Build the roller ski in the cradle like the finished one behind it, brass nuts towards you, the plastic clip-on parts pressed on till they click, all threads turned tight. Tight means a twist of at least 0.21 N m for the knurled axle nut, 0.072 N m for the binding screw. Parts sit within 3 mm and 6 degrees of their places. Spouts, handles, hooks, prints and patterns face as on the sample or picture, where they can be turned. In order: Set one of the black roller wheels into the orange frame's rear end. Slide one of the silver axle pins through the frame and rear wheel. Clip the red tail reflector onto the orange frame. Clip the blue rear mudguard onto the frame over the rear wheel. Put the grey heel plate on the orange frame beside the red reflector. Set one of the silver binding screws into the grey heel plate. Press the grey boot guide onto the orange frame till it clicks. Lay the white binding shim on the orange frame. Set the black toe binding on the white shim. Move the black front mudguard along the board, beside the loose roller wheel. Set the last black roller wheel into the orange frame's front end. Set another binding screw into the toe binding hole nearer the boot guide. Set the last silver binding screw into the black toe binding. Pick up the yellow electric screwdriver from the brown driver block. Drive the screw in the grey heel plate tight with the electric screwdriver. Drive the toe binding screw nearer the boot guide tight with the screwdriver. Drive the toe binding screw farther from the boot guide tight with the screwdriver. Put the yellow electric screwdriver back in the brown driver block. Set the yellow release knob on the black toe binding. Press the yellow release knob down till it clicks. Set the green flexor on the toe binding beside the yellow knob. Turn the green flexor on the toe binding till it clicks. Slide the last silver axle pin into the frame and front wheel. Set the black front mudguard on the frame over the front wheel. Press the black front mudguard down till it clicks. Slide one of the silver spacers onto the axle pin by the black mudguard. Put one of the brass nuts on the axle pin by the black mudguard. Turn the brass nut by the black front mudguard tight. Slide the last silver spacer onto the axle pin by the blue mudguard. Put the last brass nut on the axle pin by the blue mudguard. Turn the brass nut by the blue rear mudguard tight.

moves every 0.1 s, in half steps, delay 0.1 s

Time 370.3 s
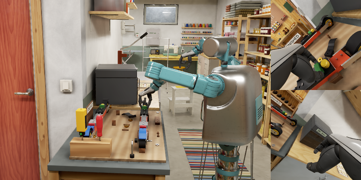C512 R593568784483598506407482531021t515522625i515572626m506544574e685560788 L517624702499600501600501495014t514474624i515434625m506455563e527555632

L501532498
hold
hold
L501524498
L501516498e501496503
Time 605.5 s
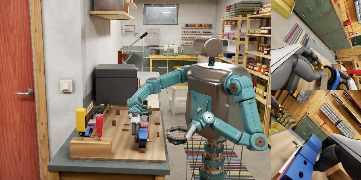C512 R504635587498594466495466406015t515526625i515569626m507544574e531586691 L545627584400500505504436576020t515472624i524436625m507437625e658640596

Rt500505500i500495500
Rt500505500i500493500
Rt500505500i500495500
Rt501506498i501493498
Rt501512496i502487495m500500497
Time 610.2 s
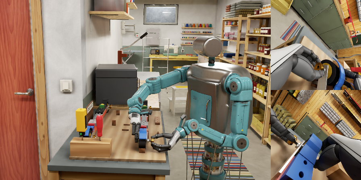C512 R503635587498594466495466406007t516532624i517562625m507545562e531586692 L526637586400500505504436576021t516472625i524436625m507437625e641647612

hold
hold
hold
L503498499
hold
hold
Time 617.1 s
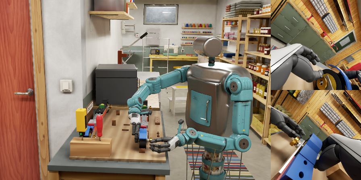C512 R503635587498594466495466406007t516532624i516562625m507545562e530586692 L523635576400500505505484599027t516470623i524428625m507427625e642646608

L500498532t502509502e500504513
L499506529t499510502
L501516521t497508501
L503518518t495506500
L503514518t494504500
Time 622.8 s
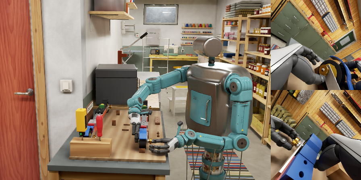C512 R503635587498594466495466406007t516532624i516562625m507545562e530586692 L523640581400500506505483598042t513485625i524428625m507427625e642647615

L500494475t502492499
L499486477t503491499
Lt505491499
Lt508492500
L501494498t509495500
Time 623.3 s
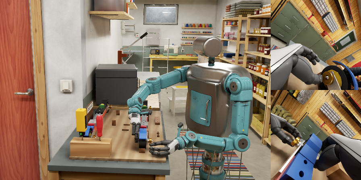C512 R503635587498594466495466406007t516532624i516562625m507545562e530586692 L523640576400501505505483598036t509479624i524428625m507427625e642647611

Lt509498501
Lt508501501
Lt506503501
Lt504505501
L499492502t503506500
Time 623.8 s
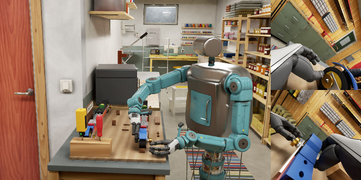C512 R503635587498594466495466406007t516532624i516562625m507545562e530586692 L523639576400500505505483598030t517473624i524428625m507427625e642646611

L500482500t502507500e499496483
L501476504t502508501
L500478513t502509501
L499484521t501509501
L500488527t499510501
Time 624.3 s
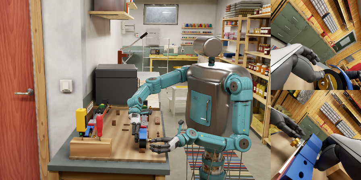C512 R504635587498594466495466406007t516532624i516562625m507545562e530586692 L524636576400500505505483598031t518474624i524428625m507427625e642646608

L501498528t497511501
L501506528t495509501
L501514521t495506501
L501518517t495502500
Rt505518494i503480492 L499522508t498496500
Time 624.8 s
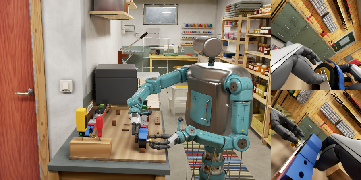C512 R504635587498594466495466406007t516532624i516562625m507545562e531586692 L523635582400500505505483598042t517485625i524428625m507427625e642647613

L501522498t500494499e503500503
L501520490t501494499
L501516484t501495499
L499510477t501495500
L499504470t501493500
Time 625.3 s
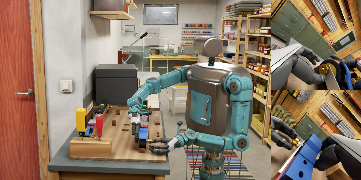C512 R503635587498594466495466406007t516532624i516562625m507545562e531586692 L523640582400500506506483598041t515483624i524428625m507427625e642647614

L499494470
L500486475t503489499
L500478481t506489499
L500474487t508489499
L501470496t511490499
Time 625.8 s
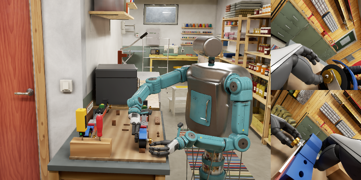C512 R503635587498594466495466406007t517532624i516562625m507545562e531586692 L523640577400501506506483598039t508482624i524428625m507427625e642646610

L500468506t512493499
L500476519t511500500
L500486525t506504501e499502502
L502498526t502506502
L502504526t499507502
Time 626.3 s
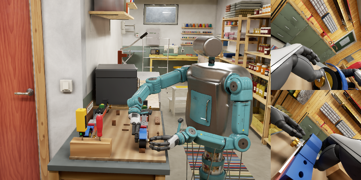C512 R503635587498594466495466406007t516531624i517562625m507545562e531586692 L523634579400500505505483598027t521470623i524428625m507427625e642646609

L501512523t497507502
L500518519t494509501
L500524513t491512502
L499530508t489515502
L498532499t484517502
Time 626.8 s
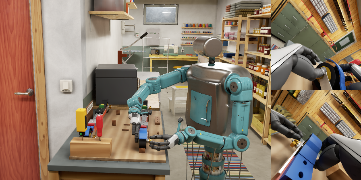C512 R503635587498594466495466406007t516531624i517562625m507545562e530586692 L523636582400499505505483598027t528469623i524428625m507427625e642647613

L497532491t481518502
L497530484t477517501
L495526482t472513500
L495520482t469509499
L495512482t468504498
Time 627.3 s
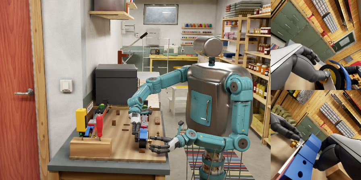C512 R504634587498594465495465406007t516531624i516562625m507545562e530586692 L523638579400498506506482598042t532485624i524428625m507427625e642647612

L496506486t467499498
L496502492t470494498
L497500501t471489497
L499498508t474486496
L499500515t477485495
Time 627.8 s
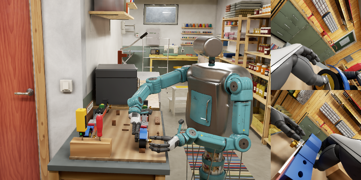C512 R504635587498594465495465406007t516531624i516562625m507545562e530586692 L523634576400498506506481598048t517491625i524428625m507427625e642646608

L500504519t480486495
L501512523t483489496
L501520523t485492497
L501528521
L500534519t485501498
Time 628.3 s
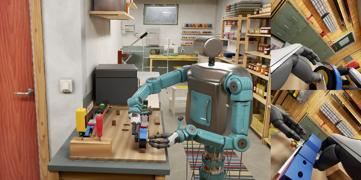C512 R504635587498594466495465406007t516531624i516562625m507545562e530586692 L523632581400498506506482598030t512472623i524428625m507427625e641647611

L499534521t484506498
L501528523t482510499
Lt480514499
L500522513t478517500
Lt477521500
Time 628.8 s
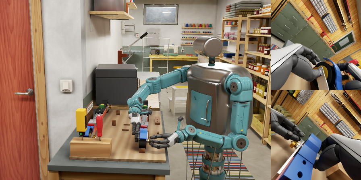C512 R504635587498594465495465406007t516531624i516562625m507545562e530586692 L523634584400498505505483598022t518465622i524428625m507427625e641647615

Rt505520493i502481493 Lt476523500
Lt476526500
Rt506527489i504475489m500500501 Lt476528499
Rt507533485i506469485 L499502502t492513499
Rt507534485 L501492496t513495502
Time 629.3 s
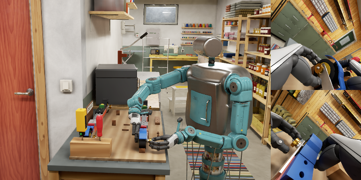C512 R504635587498594466495466406007t516531624i515562625m507545562e530586692 L523636586400500505505483598045t497488622i524428625m507427625e642648616

Ri506468484 L502486494t518488503
Rt506533485i506468484 L500486494504500501500t515488502
L499490496509500499500t508493500
L499496496517500499500
L500502500526500498500e496498488
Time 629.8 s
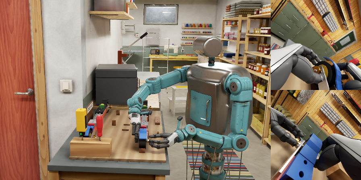C512 R504635587498594466495466406006t516532624i516562625m507545563e530586692 L523634584400500505505480598037t514480625i524428625m507427625e641647614

L499508502532500498500
L499512502534500499500
L499512502536500499500
L499510502534500499500
L499508502530500497500e493498489
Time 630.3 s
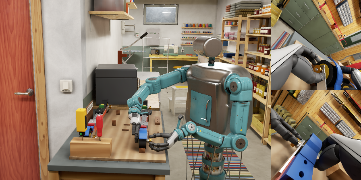C512 R504635587498594466495466406006t516532624i516562625m507545563e530586692 L523636585400500505505453588036t515479624i524428625m507427625e640647613

L501506503521500499500
L502504501513500498500
hold
hold
hold
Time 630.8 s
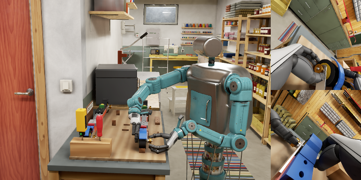C512 R504635587498594466495466406006t516532624i516562625m507545563e530586692 L523637585400500505504439579036t515479624i524428625m507427625e638647612

hold
Lt500498500i500502500m500502500
Lt500496500i500504500m500505500
hold
Lt500501500i500504500m500505500
Li500504500m500505500
Li500504500m500505500
Li500504500m500505500
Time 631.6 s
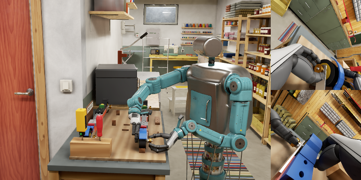C512 R504635587498594466495466406006t516532624i516562625m507545563e530586692 L523637585400500505504439579030t515478624i524433625m507434625e638647612

Li500504500m500505500
Li500504500m500505500
Li500504500m500502500
Li500504500m500499500
Li499504500
Li499505500
